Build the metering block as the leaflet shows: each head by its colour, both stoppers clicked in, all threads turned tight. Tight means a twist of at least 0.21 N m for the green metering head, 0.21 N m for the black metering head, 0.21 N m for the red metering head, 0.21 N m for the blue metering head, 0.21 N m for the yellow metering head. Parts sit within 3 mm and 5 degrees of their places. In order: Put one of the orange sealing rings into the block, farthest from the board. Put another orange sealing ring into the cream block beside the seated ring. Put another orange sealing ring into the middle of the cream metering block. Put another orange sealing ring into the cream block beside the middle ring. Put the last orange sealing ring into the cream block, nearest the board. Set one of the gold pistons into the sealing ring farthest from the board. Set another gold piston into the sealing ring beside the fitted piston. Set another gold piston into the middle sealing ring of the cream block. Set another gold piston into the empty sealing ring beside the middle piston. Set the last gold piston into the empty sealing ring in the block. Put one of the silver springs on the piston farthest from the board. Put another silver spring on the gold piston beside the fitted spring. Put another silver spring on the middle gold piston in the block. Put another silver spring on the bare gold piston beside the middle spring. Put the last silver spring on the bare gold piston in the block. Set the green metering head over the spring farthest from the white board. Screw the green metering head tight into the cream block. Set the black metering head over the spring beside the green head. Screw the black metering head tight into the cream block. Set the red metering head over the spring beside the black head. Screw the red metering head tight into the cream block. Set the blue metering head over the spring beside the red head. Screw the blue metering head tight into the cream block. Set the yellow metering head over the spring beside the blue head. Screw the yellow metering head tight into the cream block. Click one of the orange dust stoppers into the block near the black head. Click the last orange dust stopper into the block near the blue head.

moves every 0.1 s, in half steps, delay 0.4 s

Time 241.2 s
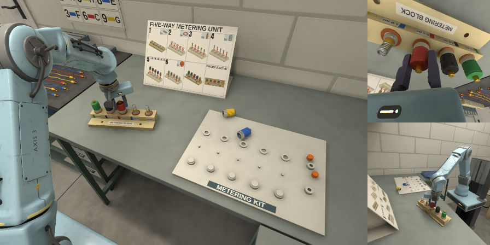C545 R426637403500600500405500467029e422543333

R509502511500612502500
R511502509500610502500
R513502507500612502500e463520511
R512502503500612502500e461522510
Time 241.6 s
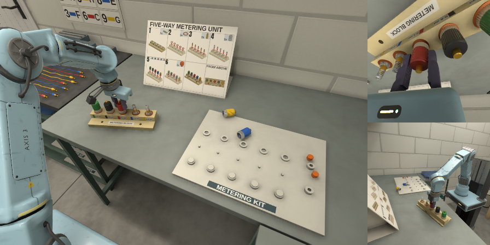C545 R427637406500600500413500550029e414546335

R514502501502610502500
R514502497502610502500
R512502495500612500500
R511502493500612500500
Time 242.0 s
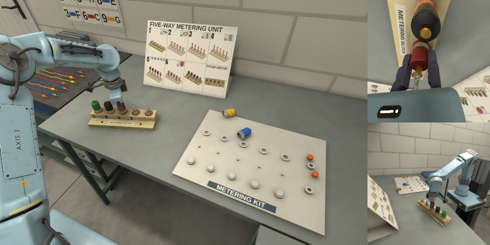C545 R429637408500600499481501598029e406550338

R509502489500610500500
R507502487500612500500
R503502488500612500500e454532506
R501502486500610500500e452538506
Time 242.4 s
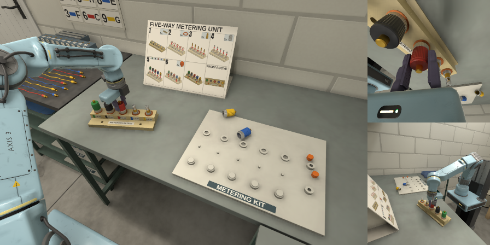C545 R432637407500600499561500579029e399554340

R497502486500610500500e454538506
R495502486500612500500e454542506
R491502489500612500500e454546506
R491502491500590500500e464540505
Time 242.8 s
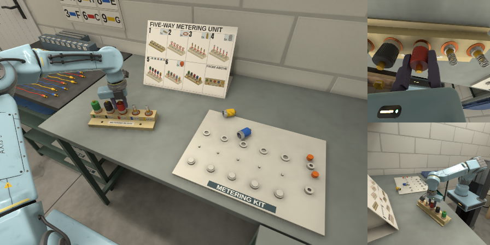C545 R433637405500600499600500507029e390560341

R494502497500544500500
hold
hold
R500500500500500500510
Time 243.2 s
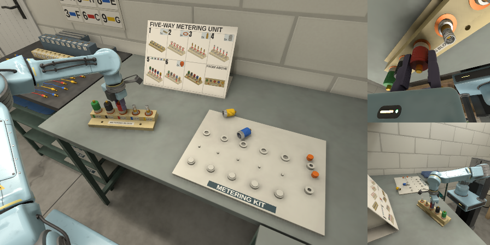C545 R432637402500600500572500431029e380569342

R500500500500500500508
R502500498
R504502496500494500500
R508502499500474500500
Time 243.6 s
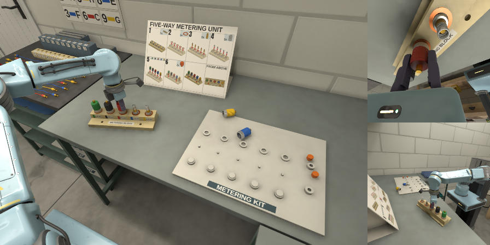C545 R432637402500600500564500423029e378572343

R509500505500450500500
R509498509500422500500
R507498513500402500500
R506498518500394500500
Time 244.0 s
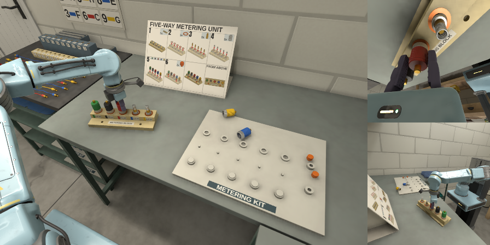C545 R432637401500600500567500425037e378572342

R504500518500392500500
R497500516500390500500
R493498515500390500500
R491498515500390500500
